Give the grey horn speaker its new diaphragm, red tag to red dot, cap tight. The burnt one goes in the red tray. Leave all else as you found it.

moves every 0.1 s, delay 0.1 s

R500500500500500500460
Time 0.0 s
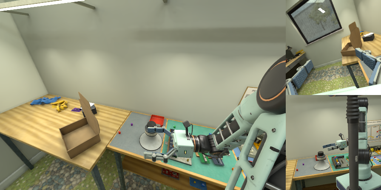C528 R503597330401508514515517597138e558513283

R501501504503500496460
R502503511507499490460
R503505516509498486460
R504505519510498485469
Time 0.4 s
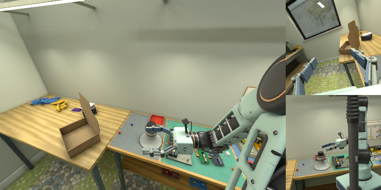C528 R504598333402516514515508598108e556512282

R504505519510497484500
R504505518510496484500
R504506518510496484500
R505506519510496484500
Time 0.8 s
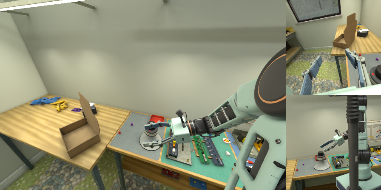C528 R506600341408537512509490599084e550510278

R504505519510495484500
R504505519510494484500
R504505518509493485500
R505505518508493485500
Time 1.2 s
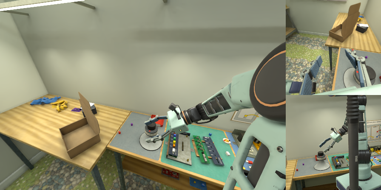C528 R508602350418556511496475597084e547509276

R505506519508492484500
R505506519508492484500
R505505518507492485500
R505505518507491485500
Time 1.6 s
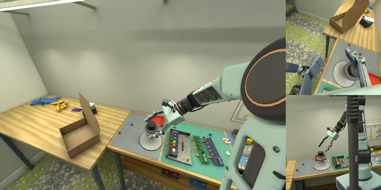C528 R510605358432572509478467592084e545509277

R505505519506490484500
R505505519506490484500
R505505518505490485500
R505505518504489485500
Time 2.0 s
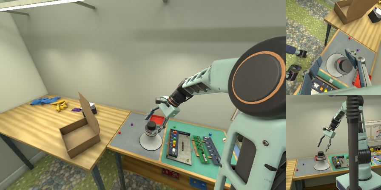C528 R512607366449586507456467584084e544510281

R505506519504488485500
R505505518504488485500
R505505518503488485500
R505505518502489486500
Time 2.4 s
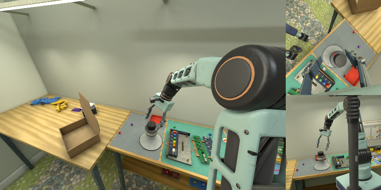C528 R514609374468595504435475572084e542512288

R505505519501488485500
R505504518501488485500
R505504518500488486500
R505504516499488487500
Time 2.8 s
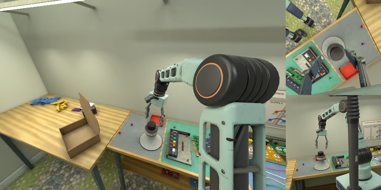C528 R516611382489599501419491558084e539516297

R503504512500478491500
R501502505501461496500
R501500500500450500500
R500499499500446501500
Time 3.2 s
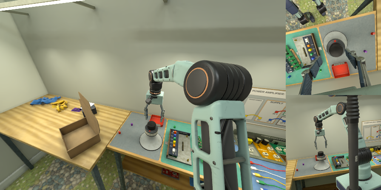C528 R517612386500600500401500516084e537520304

R500500501500456501500e512502502
R500500500500470500500
R500500500500484500500
R499500500500494500500
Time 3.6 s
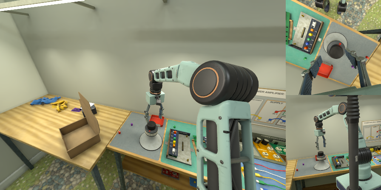C528 R517612386500600500408500460084e541521304

R500500500500499500500
hold
R500500500500500500490
R497506500
R493514501
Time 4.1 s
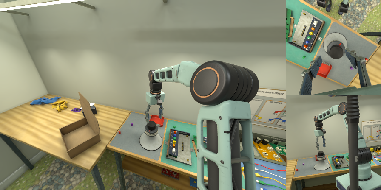C528 R517612386500600500410500457084e542521305

R492521501
R494524500
R497523500
R499519501
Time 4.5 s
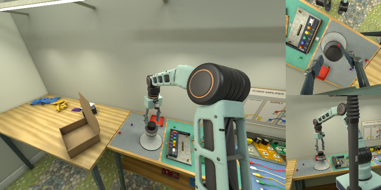C528 R514620386500600500410500457074e541523307

R500514500
hold
hold
R500499500500500500471
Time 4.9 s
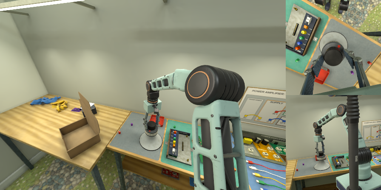C528 R514626386500600500410500457074e541524309

hold
hold
hold
hold
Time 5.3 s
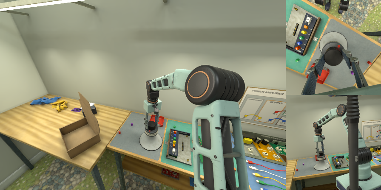C528 R514626386500600500410500457058e541524309

hold
hold
hold
R500501500500496500500
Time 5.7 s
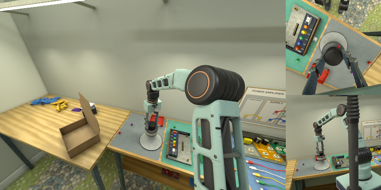C528 R514626386500600500410500457057e541524309

R500502500500491500500
R500502500500481500500
R500502500500470500500
R500502500500460500500
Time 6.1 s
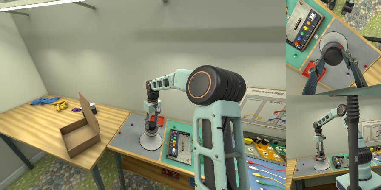C528 R514626386500600500420500440057e542524310

R500502500500454501500
R500502500499451501500
R500502500499452500500
R500502500499452500500e516507505
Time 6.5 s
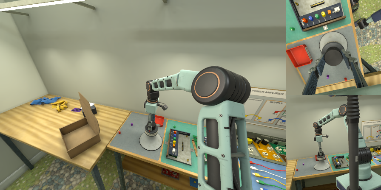C528 R514626386500600500475500403057e546525310

R500501500499451501500
R500501500499451501500
R500501500499451500500
R500501500499451500500
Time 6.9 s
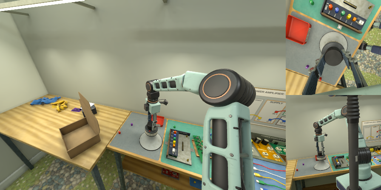C528 R514626386500600501546501411057e552528312

R501501500499453500500
R501501500499453500500
R501501500499452500500
R501501500499451500500e515513507
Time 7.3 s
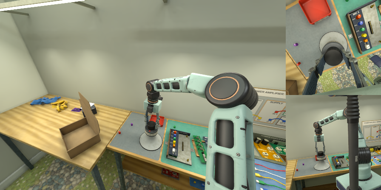C528 R514626386499600501593501463057e558531313

R501501500499456500512
R501501500500472500500
R501501500500492499500
R499500500500521500500
